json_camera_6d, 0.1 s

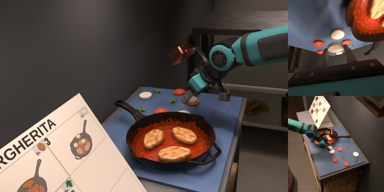R 157 4 934, -34 53 77, -74 36 -57, 46. Camera 518, -8 -89 -44
{"arm": {"position": [0.157, 0.004, 0.934], "rotation": [0.583, 0.767, -0.266, -0.735, 0.360, -0.574], "gripper": 0.046}}

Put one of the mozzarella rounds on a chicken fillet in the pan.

{"arm": {"position": [0.136, 0.032, 0.869], "rotation": [0.631, 0.740, -0.234, -0.677, 0.377, -0.632], "gripper": 0.044}}
